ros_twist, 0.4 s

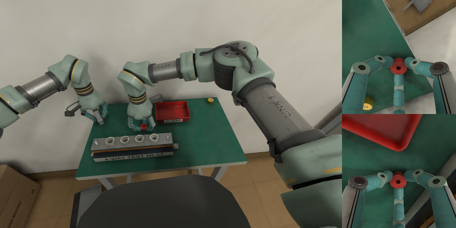R 510 48 18, 0 0 -100, -99 15 0, 23, tips 0 -21 147, 17 9 146, -16 9 146. L 580 238 18, 0 0 -100, 6 100 0, 23, tips 0 20 146, 17 -9 146, -17 -10 146. Base. Camera 106 -10 503, 68 -10 -72, -14 -99 0

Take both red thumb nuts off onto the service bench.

right_twist: {linear: {x: 0.000, y: 0.000, z: 0.000}, angular: {x: 0.00, y: 0.00, z: -0.09}}
right_gripper: {position: 0.025}
right_thumb: {thumb_x: 0.000, thumb_y: -0.040, thumb_z: 0.015}
right_index: {index_x: 0.028, index_y: 0.027, index_z: 0.015}
right_middle: {middle_x: -0.024, middle_y: 0.025, middle_z: 0.013}
left_twist: {linear: {x: 0.000, y: 0.000, z: 0.000}, angular: {x: 0.00, y: 0.00, z: 0.07}}
left_gripper: {position: 0.024}
left_thumb: {thumb_x: 0.000, thumb_y: 0.030, thumb_z: 0.013}
left_index: {index_x: 0.038, index_y: -0.024, index_z: 0.018}
left_middle: {middle_x: -0.036, middle_y: -0.019, middle_z: 0.016}
cmd_vel: {linear: {x: 0.000, y: 0.000}, angular: {z: 0.000}}
